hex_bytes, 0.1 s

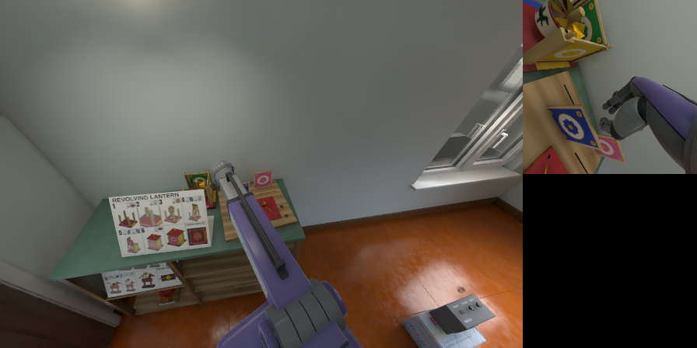R -166 668 749, 42 87 26, -54 0 84, 14, tips 15 33 122, 24 62 123, 7 62 123, -9 32 78, -18 32 70. Base. Camera 860, 0 65 76, 100 0 0

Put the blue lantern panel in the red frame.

7C57C68418607F88BCD83800800800800800800800800800800800800800800800800800800
